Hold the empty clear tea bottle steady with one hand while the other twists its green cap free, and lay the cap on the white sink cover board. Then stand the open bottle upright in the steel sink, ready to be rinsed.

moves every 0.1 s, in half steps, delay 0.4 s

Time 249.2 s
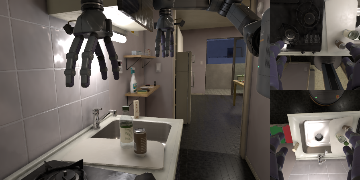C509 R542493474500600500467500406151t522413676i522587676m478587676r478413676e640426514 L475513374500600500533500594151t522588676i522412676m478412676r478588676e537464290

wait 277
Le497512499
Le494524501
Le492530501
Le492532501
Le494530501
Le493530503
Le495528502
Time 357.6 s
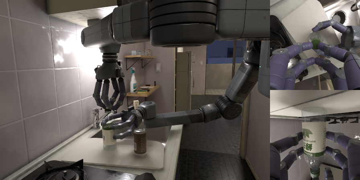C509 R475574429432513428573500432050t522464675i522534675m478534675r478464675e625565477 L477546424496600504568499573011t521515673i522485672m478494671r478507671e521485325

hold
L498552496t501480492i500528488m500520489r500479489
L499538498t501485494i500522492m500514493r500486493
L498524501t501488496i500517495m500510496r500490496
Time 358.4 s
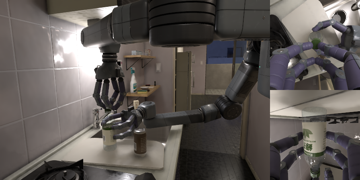C509 R475574429432513427573500432050t522465675i522534675m478534675r478465675e625565477 L477546424498600503568500573011t521515674i522485672m478494672r478507672e521484326

L503500501t500495498i500507498m500501499r500499499
Lm500501500r500499500
Lt500496498i500506499m500501500
Lr500499500
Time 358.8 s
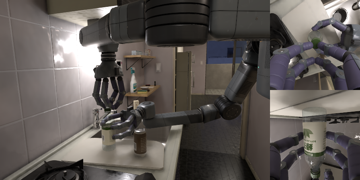C509 R474573429432513427573500432049t522466675i522534675m478534675r478465675e625565477 L477545424500600500568500573010t522515675i522486673m478493672r478508672e521484327

Lm500501500
Lr500500499
Lt500497499i500506498
Lm500500499
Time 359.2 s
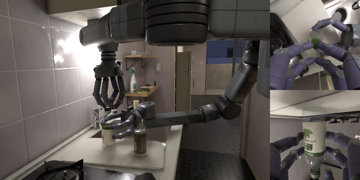C509 R474573429432512427573500432049t522466675i522534675m478534675r478465675e625565476 L477545424500600500568500574010t522515675i522486674m478492673r478509673e521483328

hold
Lr500500501
hold
hold
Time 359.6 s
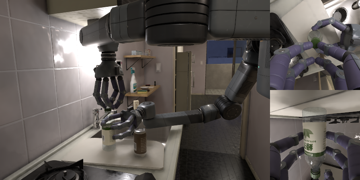C509 R474574429432513427573500432049t522466675i522534675m478534675r478465675e625565476 L477545424500600500568500573010t522515675i522485675m478492673r478510672e521483328

Lr500499500
Li500505498m500500501
L500500500t500501500i500501499m500495502r500504501
L500498500t500508501i500493501m500487503r500512502
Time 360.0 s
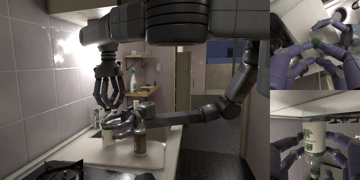C509 R474574429432513427573500432049t522466675i522534675m478534675r478465675e625565476 L477545424500600500568500573010t522515675i522485675m478491672r478510673e521483328

L500496500t500513501i500487501m500482503r500518503
L500496500499500498500t500512501i500487501m500484502r500515502
L500498500497500497500
L498502501497500497500i500497500m500496500
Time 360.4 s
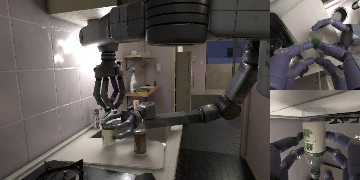C509 R474574429432513427573500432049t522466675i522534675m478534675r478465675e625565476 L478545424500600500568500573010t522515675i522485675m478491673r478510673e521483328

L499508503496500495500
L500510500496500495500
L500512500496500495500
L500512500
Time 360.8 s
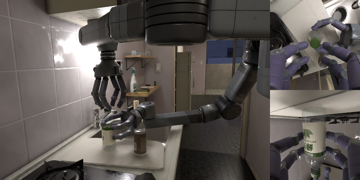C509 R474574429432513427573500432049t522466675i522534675m478534675r478466675e625565476 L477545424502600498568500573037t522528676i522472676m478472676r478527676e520483329

L500510500497500497500
L500508500
hold
hold
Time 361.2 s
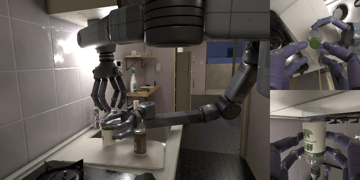C509 R474574429432513428573500432049t522466675i522534675m478534675r478466675e625565476 L477547424505600495568500573037t522528676i522472676m478472676r478528676e520484332

hold
hold
hold
hold
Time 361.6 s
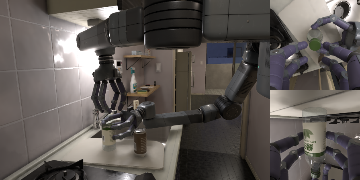C509 R474574429432513428573500432049t522466675i522534675m478534675r478466675e625565476 L478548424506600494568500573037t522528676i522472676m478472676r478528676e520484333

hold
hold
hold
Lt500494500i500505500m500506500r500494500
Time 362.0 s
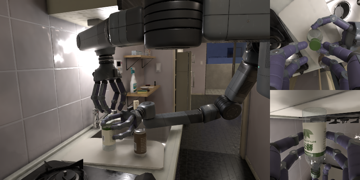C509 R474574429432513428573500432049t522466675i522534675m478534675r478466675e625565476 L477548424506600494568500573037t522528676i522472676m478472676r478528676e520484333

Lt500488500i500511500m500512500r500488500
L499500498t500488500i500511500r500488500
Lt500499500i500502500m500502500r500497500
Lt500496497i500507497m500504497r500495497
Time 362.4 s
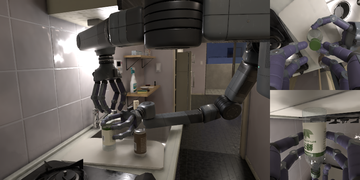C509 R474574429432513428573500432049t522466675i522534675m478534675r478466675e625565476 L477548424506600494568500573037t522528676i522472676m478472676r478528676e520484333

Lt500490495i500516493m500511494r500489494
Lt500485494i500520491m500517492r500483492
Li500519492r500487494
Lt500484494i500521492m500509497r500491496
